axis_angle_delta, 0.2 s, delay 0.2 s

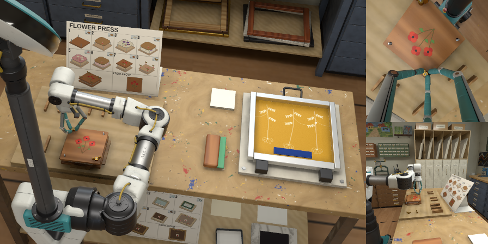R 524 103 77, 0 0 -100, -21 98 0, 12, tips 0 -14 199, 10 6 198, -8 7 198. Base. Camera -651 -411 1695, 62 3 -78, 12 -99 6

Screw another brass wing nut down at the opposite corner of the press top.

position: 0.6 0.5 0.0; rotation: 0.00 0.00 -1.00 62.5; gripper: 1.4; thumb: 0.0 0.1 -0.1; index: 0.2 0.1 0.1; middle: -0.3 -0.1 0.1
base: 0.0 0.0 0.0
